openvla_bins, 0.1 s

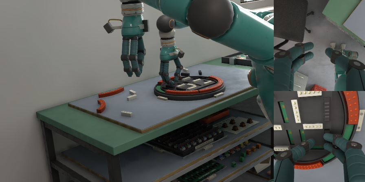R 149 -47 1554, 15 93 32, -77 32 -56, 17, tips 0 -18 146, 12 17 147, -12 16 147. L -1 -59 1025, 7 97 23, 35 -24 91, 24, tips 0 21 145, 12 -20 146, -12 -20 146. Base. Camera 463, -9 -96 -27

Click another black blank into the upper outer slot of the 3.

128 130 129 128 128 128 35 128 128 128 128 128 128 128 128 128 128 128 128 128 128 128 47 128 128 128 128 128 128 128 128 128 128 128 128
